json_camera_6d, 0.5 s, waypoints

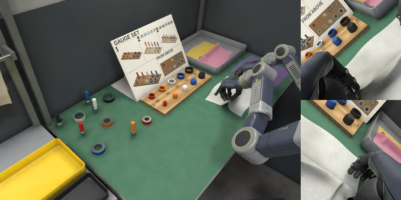R 476 -90 1239, -4 76 65, -80 -41 43, 54, tips 15 12 124, 21 81 125, 4 81 125, -13 82 122, -27 84 109. L 356 -16 1115, 0 72 69, 63 54 -56, 0, tips 16 -29 123, 21 -43 123, 4 -42 123, -12 -47 121, -28 -88 110. Base. Camera 1602, 0 -76 -65
{"right": {"position": [0.476, -0.090, 1.239], "rotation": [-0.594, 0.508, -0.624, -0.804, -0.411, 0.430], "gripper": 0.054, "thumb": [0.015, 0.012, 0.124], "index": [0.021, 0.081, 0.125], "middle": [0.004, 0.081, 0.125], "ring": [-0.013, 0.082, 0.122], "little": [-0.027, 0.084, 0.109]}, "left": {"position": [0.356, -0.016, 1.115], "rotation": [0.775, -0.435, 0.458, 0.632, 0.538, -0.558], "gripper": 0.000, "thumb": [0.016, -0.029, 0.123], "index": [0.021, -0.043, 0.123], "middle": [0.004, -0.042, 0.123], "ring": [-0.012, -0.047, 0.121], "little": [-0.028, -0.088, 0.110]}, "base": [0.000, 0.000, 0.000]}

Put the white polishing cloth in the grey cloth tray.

{"right": {"position": [0.476, -0.086, 1.242], "rotation": [-0.594, 0.508, -0.624, -0.804, -0.411, 0.430], "gripper": 0.054, "thumb": [0.015, 0.013, 0.124], "index": [0.021, 0.081, 0.125], "middle": [0.004, 0.081, 0.125], "ring": [-0.013, 0.082, 0.122], "little": [-0.027, 0.084, 0.109]}, "left": {"position": [0.356, -0.016, 1.115], "rotation": [0.775, -0.435, 0.458, 0.632, 0.538, -0.558], "gripper": 0.000, "thumb": [0.019, -0.062, 0.109], "index": [0.018, -0.027, 0.114], "middle": [0.005, -0.037, 0.119], "ring": [-0.012, -0.047, 0.122], "little": [-0.028, -0.089, 0.110]}, "base": [0.000, 0.000, 0.000]}
